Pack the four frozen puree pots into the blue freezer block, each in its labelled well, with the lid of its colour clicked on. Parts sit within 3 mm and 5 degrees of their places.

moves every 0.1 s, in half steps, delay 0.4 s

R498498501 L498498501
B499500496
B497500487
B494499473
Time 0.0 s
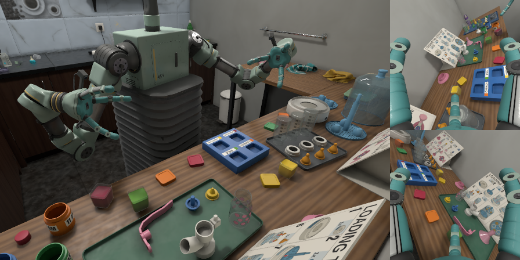C532 R444570394599507492493494400142t500418647i571541647m429541647e385629428 L571554453449507414414502551142t500582647i571459647m429459647e573598546

B490499458
B487499445
B485500435
B483499427
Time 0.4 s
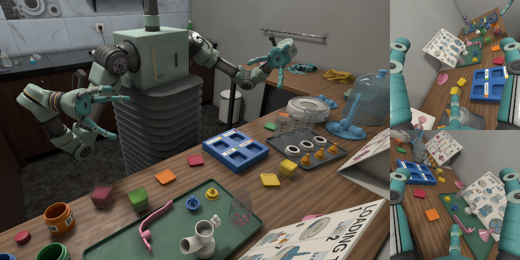C532 R439570395599507489490494401142t500418647i571541647m429541647e381629431 L569554450446507416416502554142t500582647i571459647m429459647e573598542

B482499421
B481499418
B481500418
B482499420
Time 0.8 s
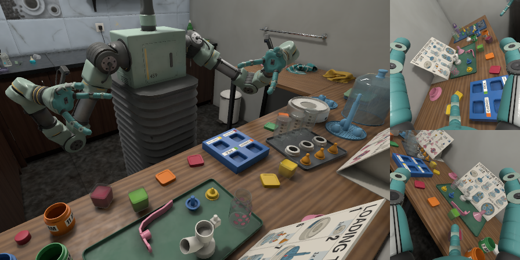C532 R420570401597507475475494403142t500418647i571541647m429541647e370629442 L556554437435507425425502566142t500582647i571459647m429459647e574598530

B483499425
B485499433
L501498502 B487500443
B490500455
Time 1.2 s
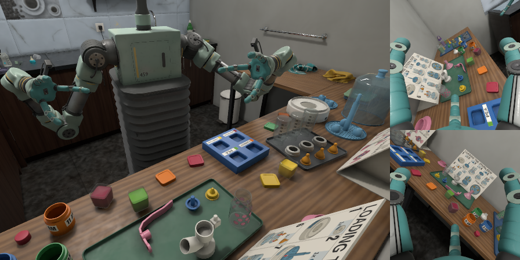C532 R389570418587507451452494413142t500418647i571541647m429541647e350629473 L529554418418507444444502583142t500582647i571459647m429459647e570598501

B492499469
B496499484
hold
hold
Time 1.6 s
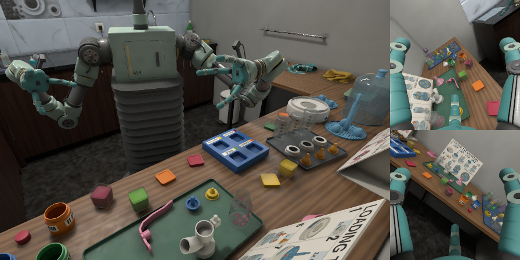C532 R373570431579507439439494421142t500418647i571541647m429541647e343629490 L512554410410507457457502590142t500582647i571459647m429459647e565598488

hold
hold
hold
hold
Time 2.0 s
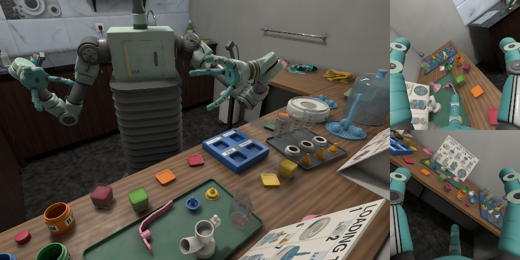C532 R369570436576507436436494424142t500418647i571541647m429541647e341629498 L507554409408507461461502592142t500582647i571459647m429459647e563598483

hold
hold
L492502495505498485500t500495500i495503500m505503500
L486508488511496472500t500488500i489506500m511506500
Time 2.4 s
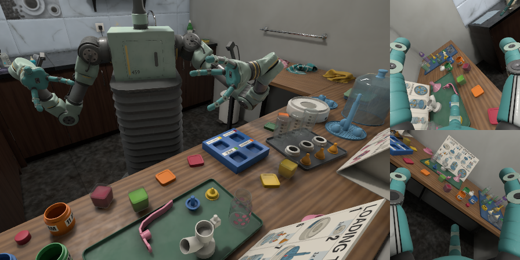C532 R369570436576507436436494424142t500418647i571541647m429541647e341629497 L507554409408507460461502592142t500582647i571459647m429459647e563598483

L474516476516492457500t500488500i490506500m510506500
L465524465519490454500t500491500i491505500m509505500
L453530453519490454500t500494500i490506500m510506500
L446534446519490454500t500495500i490506500m510506500
L441538440519490454500t500495500i491505500m509505500
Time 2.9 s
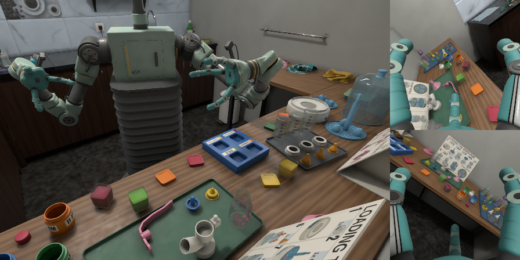C532 R369570436576507436436494424142t500418647i571541647m429541647e341629497 L506554408409513460460502592135t500576647i565462647m435462647e564595482

L436540436518488452500t500493500i490506500m510506500
L434542432516488453500t500492500i490506500m510506500
L431542432515488451500t500492500i496502500m504502500e440434408
L430542430515488451500t500492500i496502500m504502500
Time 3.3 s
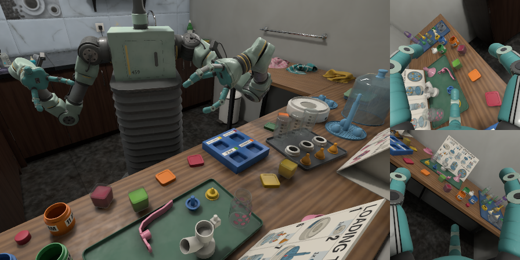C532 R369570436576507436436494424142t500418647i571541647m429541647e341629498 L500560401418539459456503590109t500565647i553470647m447470647e566584474

L427542429513486452500t500491500
L428544427513486452500t500501500i496502500m504502500
L428546427513486452500t500491499i484509497m516509497
L429548428513486452500t500498499i498501499m502501499
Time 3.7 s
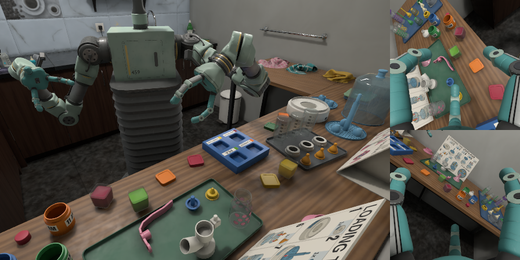C532 R369570436576507436436494424142t500418647i571541647m429541647e341629498 L488569389436565459452507587086t500555647i543475647m457475647e557570457

L430550430513486452500t500487498i490506498m510506498
L433554435512486453500t500501500i508496501m492496501
L437558438512486453500t500502501
L443566443509486453500
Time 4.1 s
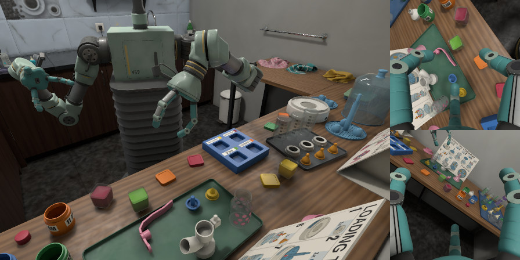C532 R369570436576507436436494424142t500418647i571541647m429541647e341629498 L477577376459583462448513585067t500547647i533481646m467481646e542559443

L449574449509486453500
L457584460508486455500e348490472
L469590472506486459500e360502481
L481584484504490467500e394514494
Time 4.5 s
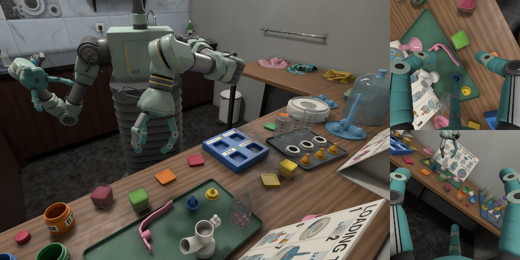C532 R369570435576507436436494424142t500418647i571541647m429541647e341629498 L468585367482592466447520582071t500545646i537479646m463479646e526552435

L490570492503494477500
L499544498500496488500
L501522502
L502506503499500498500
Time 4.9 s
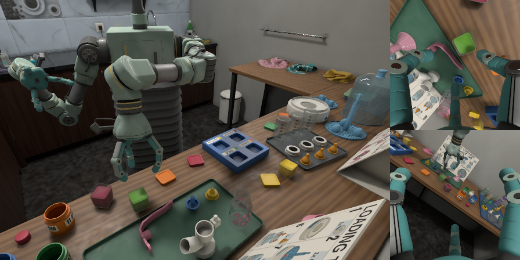C532 R369570435576507436436494424142t500418647i571541647m429541647e341629498 L461601359511595471447530579076t500547647i540477647m460477647e498549430

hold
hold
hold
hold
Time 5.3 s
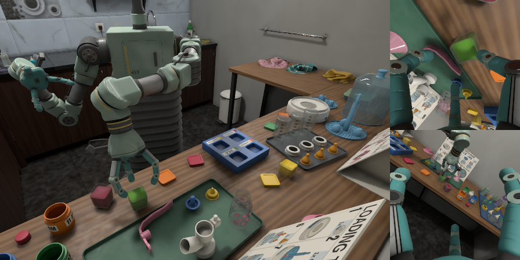C532 R369570435576507436436494424142t500418647i571541647m429541647e341629497 L460608358519594472447533578077t500547647i540477647m460477647e493551430

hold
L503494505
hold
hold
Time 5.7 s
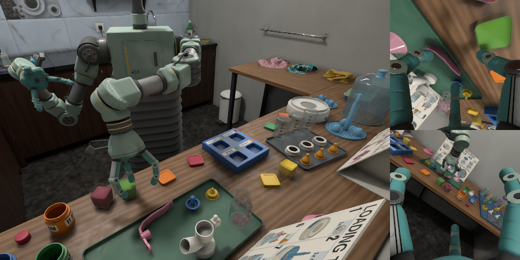C532 R369570436576507436436494424142t500418647i571541647m429541647e341629498 L460609358519594472448534578077t500547647i540477647m460477647e493552430

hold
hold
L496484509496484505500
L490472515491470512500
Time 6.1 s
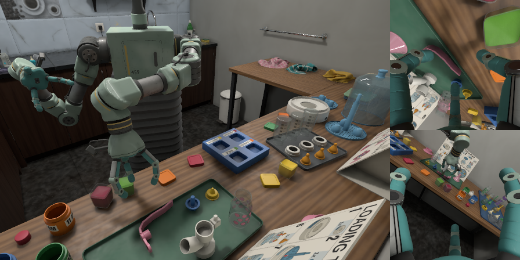C532 R369570436576507436436494424142t500418647i571541647m429541647e341629498 L460608358519594472448534578077t500547647i540477647m460477647e494551430

L482468525487458517500e517482501
L476476533485454518500e516484500
L472486538487452517500
L466490541488452519500
L465496542488454519500e502496499
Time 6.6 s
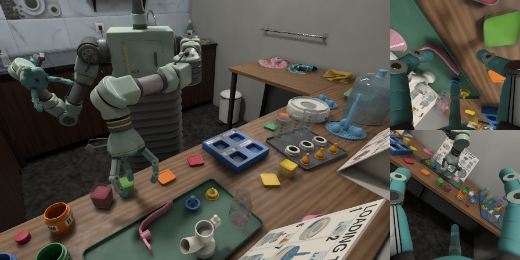C532 R369570435576507436436494424142t500418647i571541647m429541647e341629498 L459607359519594472442534574077t500547647i540477647m460477647e494551430

L463502543489454521500
L466508541488454519500
L469514537489452521500e497506499
L476524531489456521500e502514499
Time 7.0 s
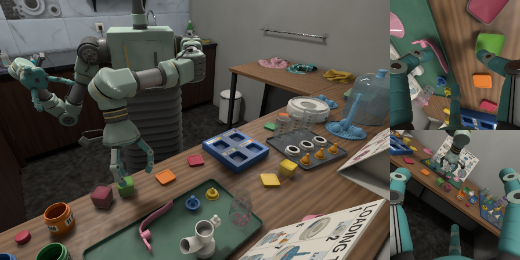C532 R369570436576507436436494424142t500418647i571541647m429541647e341629497 L454604364517594469420531551077t500547647i540477647m460477647e498548430

L483532522490460518500e502518499
L492528514494472513500e502518499
hold
hold
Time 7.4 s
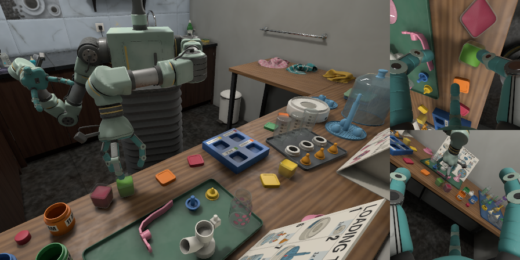C532 R369570436576507436436494424142t500418647i571541647m429541647e341630497 L449605370515593467408525530077t500547647i540477647m460477647e498549430

hold
hold
L499518503497502499500
L499536503
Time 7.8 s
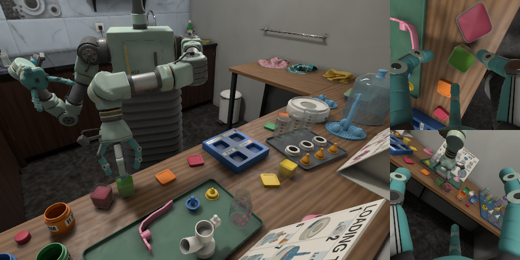C532 R369570436576507436436494423142t500418647i571541647m429541647e341629498 L447610372514593466402519512077t500547647i540477647m460477647e499551430

L499554503
L501554502e494524501
L501544502
L501530502
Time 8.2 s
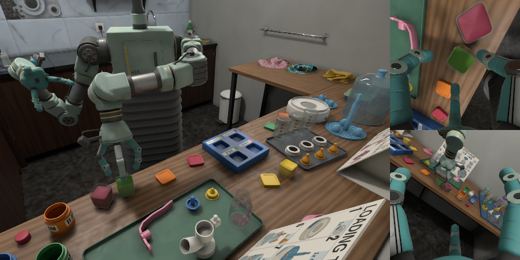C532 R369570436576507436436494424142t500418647i571541647m429541647e341629498 L446612372513593465402519512077t500547647i540477647m460477647e499552430

L501516502500500500500
L502506503
hold
hold
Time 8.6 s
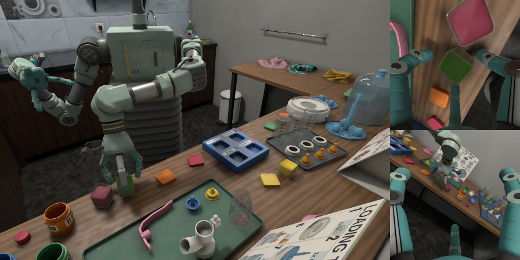C532 R369570435576507436436494424142t500418647i571541647m429541647e341629498 L446620372514593465403519512077t500547647i540477647m460477647e498556430

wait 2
Lt500491500i493504500m507504500
Lt500488500i490506500m511506500
Lt500488500i490506500
Lt500489500i489506500m511506500
Lt500497500i495502500m504502500
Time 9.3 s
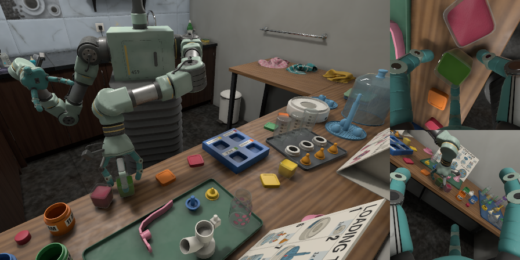C532 R369570436576507436436494424142t500418647i571541647m429541647e341629498 L446621372514593465403519512077t500547647i540477646m460477647e498556430

Lt500496498i496502498m505503498
Lt500489496i488507495m513508495
Lt500483494i480511492m520512492
L505482504t500482494i480512492m521513491
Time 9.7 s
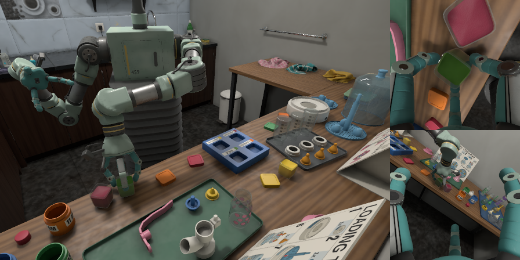C532 R369570436576507436436494424142t500418647i571541647m429541647e341629498 L446621372514593465403519512053t500534648i530483647m470482647e498556430

L511452507500498500500
L537430515500494500500i482511493
L572424527500490500500
L606436541500488500500i482510493m520513491
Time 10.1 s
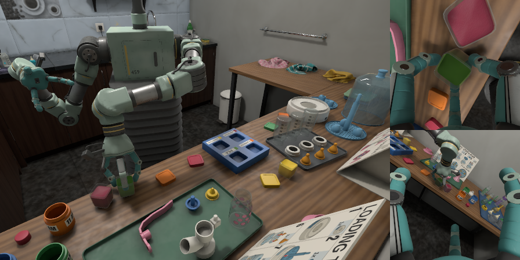C532 R369570435576507436436494424142t500418647i571541647m429541647e341629498 L446621372514593465403519512050t500533646i528484646m471482646e498556430

L629454548500488500500
L639468552500488500500e632480533
L641478553500490500500
L640486554500490500500
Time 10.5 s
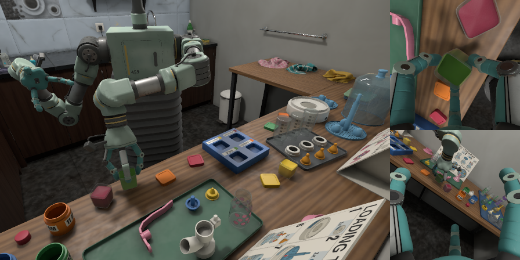C532 R369570435576507436436494423142t500418647i571541647m429541647e341629498 L451613374515593465402519510050t500533646i528484646m471483646e503550430

L640488551500490500500
L641492553502490499500
L641492553502490499500
L641496553502490499500m520514491
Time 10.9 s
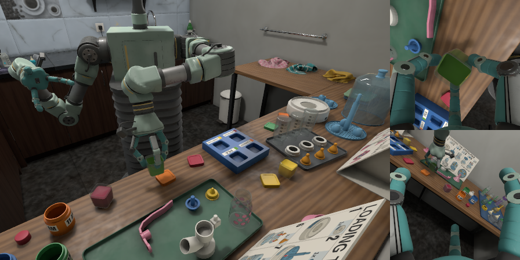C532 R369570436576507436436494423142t500418647i571541647m429541647e341629497 L475607382517593466402519503050t500533646i528484646m471483646e529545437

L641498553500490500500
L641500553500490500500
L641500553500490500500
L636504551500488500500e584512594
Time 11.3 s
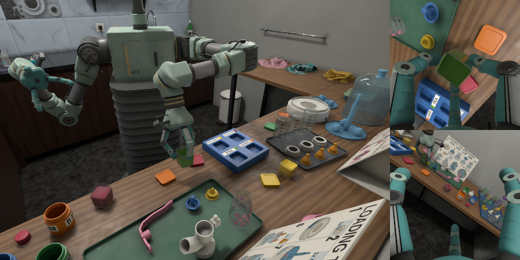C532 R369570436576507436436494423142t500418647i571541647m429541647e341629497 L494606389518593467402519498050t500533646i528484646m471483646e544544445

L628506549500488500500e572516589
L609514542500488500500
L584518531499490498500m519515491
L555518521499492498500
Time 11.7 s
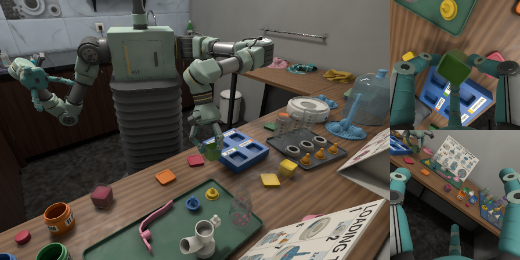C532 R369570436576507436436494423142t500418647i571541647m429541647e341629498 L517606397520593468402519493050t500533646i528484646m471483646e561543459

hold
L510504505
hold
hold
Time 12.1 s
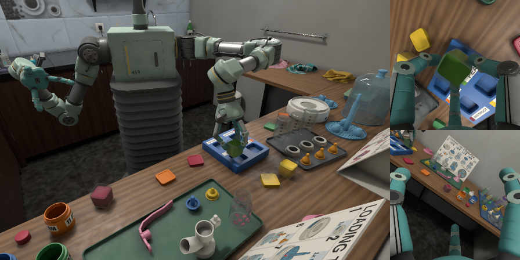C532 R369570436576507436436494423142t500418647i571541647m429541647e341629497 L537609405522592469403519486050t500533646i528484646m471483646e573547474

hold
hold
L499496503
hold
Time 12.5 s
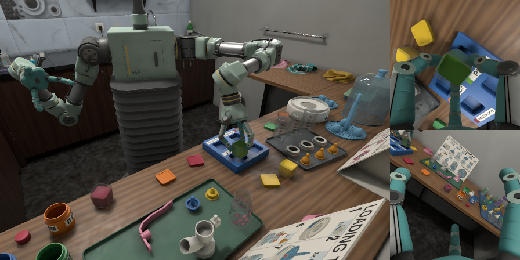C532 R369570436576507436436494424142t500418647i571541647m429541647e341629497 L540610405523592469403519484050t500533647i527484646m470483646e573547475

L497496502
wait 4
L498506501504500502500
L498516501508502505500
L498530501
L501534502
L499532503
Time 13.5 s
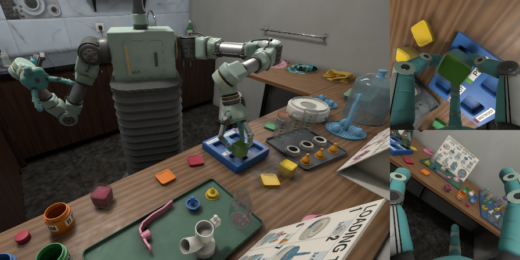C532 R369570436576507436436494424142t500418647i571541647m429541647e341629497 L539610405523592469403519484050t500533647i527484646m470483646e573547475

L501524502
L499514503
hold
Li483511493m520515491
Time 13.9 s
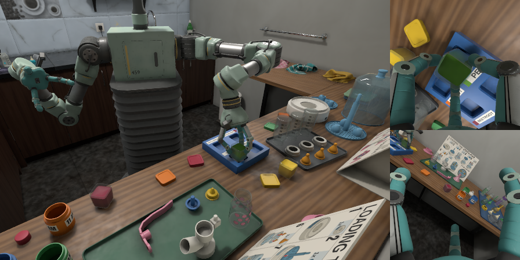C532 R369570436576507436436494424142t500418647i571541647m429541647e341629497 L539614405521594472403518486050t500533647i527484646m470483646e573549474

hold
hold
L499498503t500491497i491506497m510508496
L501496502t500499500i499500500m500500501
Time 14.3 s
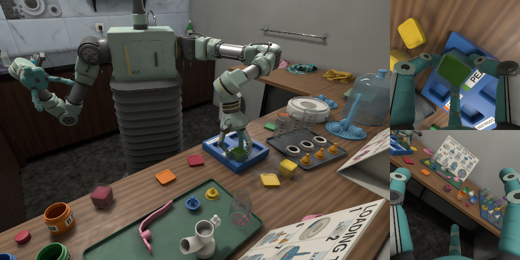C532 R369570436576507436436494424142t500418647i571541647m429541647e341629497 L539618405521594472403518486050t500533646i527484646m470483646e573551474

Lt500502500i501499500m499499500
Lt500502500i502499500m498499500
Lt500503500i503498500m497499500
L499492503t500508500i507496500m493497500
L499466503t500509500m493496500
L496438500500502500500t500508500m494496500
L469416488500512500500t500502500i503499500m499499500
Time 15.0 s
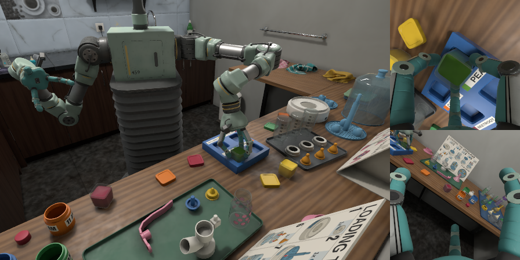C532 R369570436576507436436494424142t500418647i571541647m429541647e341629497 L539617405521594472403518486055t500535647i529482646m468482647e573551474

L437414477501522502500t500503500i505498501m498498500
L402432461501528502500m498499500
L382452454501528502500i503498500
L370472447501526502500
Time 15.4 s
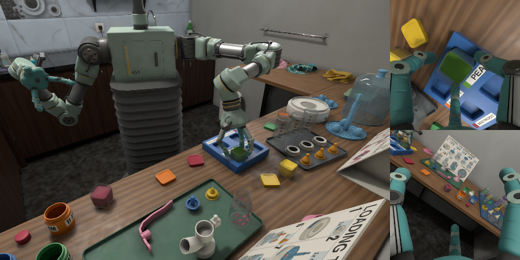C532 R369570436576507436436494424142t500418647i571541647m429541647e341629497 L539612405521594472403518486071t500544647i536479646m461478647e573547474

L365480446500526500500
L365486446500524500500
L364490449500522500500
L366492448498522501500
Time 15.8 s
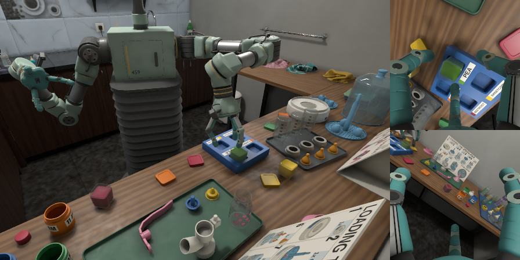C532 R369570436576507436436494424142t500418647i571541647m429541647e341629497 L527602400517594471401517499076t500546647i540477647m460477647e567542467

L366496448498520501500
L365496446498520501500
L365498446498520501500
L365498446498522501500e384512444
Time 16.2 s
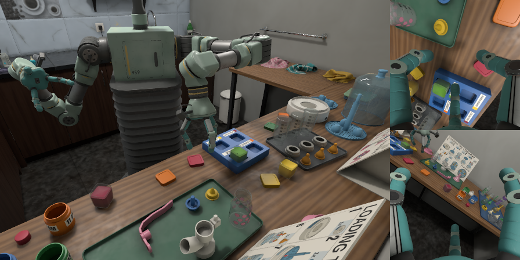C532 R369570435576507436436494424142t500418647i571541647m429541647e341629497 L502600390512594469402517514077t500546647i540477646m460477647e549539449

L366500448497522502500e380518448
L366504448497522502500e381522457
L367506449497522502500e375520463
L369510448496522500500e367524468
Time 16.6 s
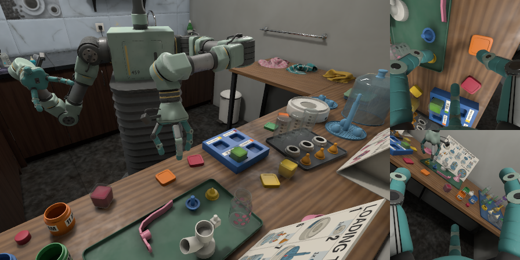C532 R369570435576507436436494424142t500418647i571541647m429541647e341629497 L480600381508594468405517524077t500546647i540477646m460477647e531540438

L369514448496524500500
L378522452496526500500
L391528458496526500500
L421536470496524500500
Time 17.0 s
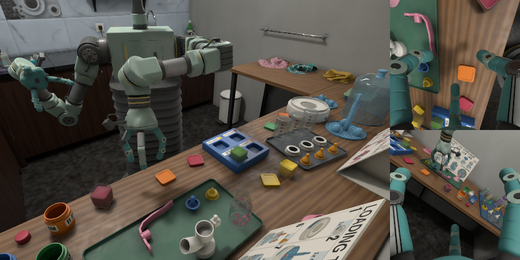C532 R369570435576507436436494424142t500418647i571541647m429541647e341629498 L461601373504594466408517534077t500546647i540477646m460477647e517542433

L449540482496520500500
L477530493
hold
hold
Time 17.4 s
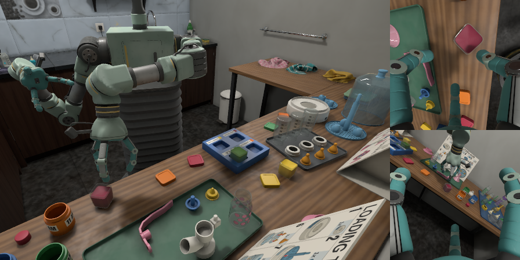C532 R369570435576507436436494424142t500418647i571541647m429541647e341629497 L438605364499593464414517548077t500546647i540477646m460477647e492547430

L501498502
hold
hold
hold
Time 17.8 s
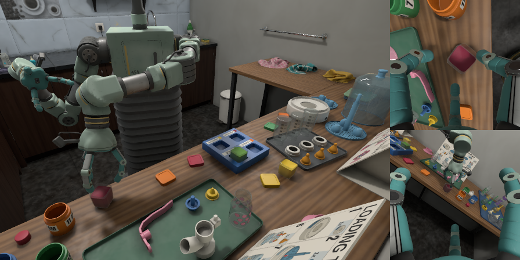C532 R369570435576507436436494424142t500418647i571541647m429541647e341629497 L433610362496593463417518554077t500546647i540477646m460477647e489550430

hold
hold
L505496504
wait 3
L502498503
hold
